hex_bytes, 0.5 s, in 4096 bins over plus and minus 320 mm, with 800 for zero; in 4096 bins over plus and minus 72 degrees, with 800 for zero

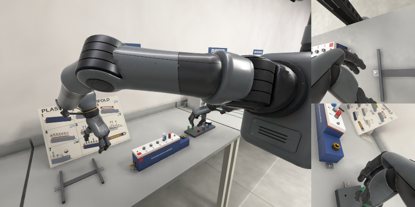R 249 404 815, -15 98 15, -98 -17 11, 18, tips 16 30 123, 25 64 125, 6 64 124, -13 40 67. L -283 357 544, -38 90 22, -84 -44 31, 72, tips 17 -2 124, 28 -91 125, 6 -91 125, -13 -41 67. Base. Camera 491, -1 30 95, 100 2 0

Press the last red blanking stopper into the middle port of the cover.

75A7438B08DA89C824CFC8008008008008008008008008008008008007FA8017FF8008008003F7800800800800800800800800800800800800800800800
